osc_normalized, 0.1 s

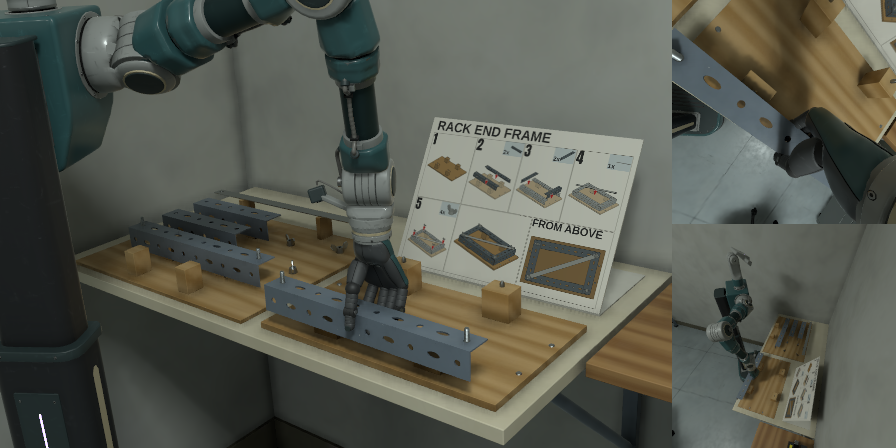R -2 -456 57, -54 31 -78, 68 -39 -62, 6, tips 16 36 124, 22 56 124, 4 57 124, -12 53 121, -27 62 109. Base. Camera -1122 -646 633, 92 17 -34, 15 -99 -7

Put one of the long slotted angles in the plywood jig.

[0.038, -0.021, -0.015, -0.006, -0.014, 0.008, 1.00, 0.000, 0.000, 0.000, 0.000, 0.000, 0.000, 0.000, 0.000, 0.000, 0.000, 0.000, 0.000, 0.000, 0.000, 0.000, 0.000, 0.000, 0.000]
